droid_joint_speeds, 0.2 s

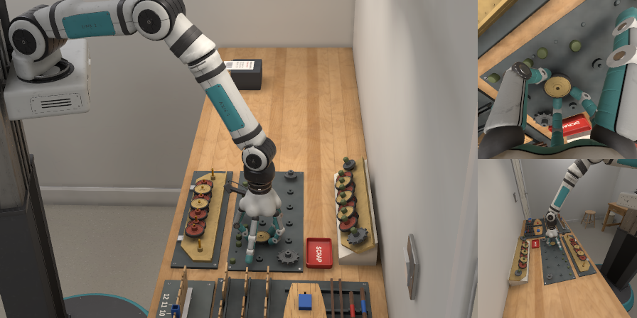R joints 31 70 80 0 30 -22, 562 -296 18, 0 0 -100, 99 -15 0, 45, tips 0 -30 145, 109 -35 133, 18 25 146, -18 25 146, -109 -35 133. Torso joints 877. Base. Camera 293 -1779 1173, 12 84 -52, 99 -17 -4

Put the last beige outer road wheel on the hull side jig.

[0.01, -0.21, 0.18, 0.00, 0.02, -0.01, 0.81, 0.000, 0.007, -0.006, -0.018, 0.004, 0.015, -0.002, -0.008, -0.005, 0.005, -0.006, -0.007, 0.028, 0.006, 0.017, 0.000, 0.000, 0.000, 0.00]
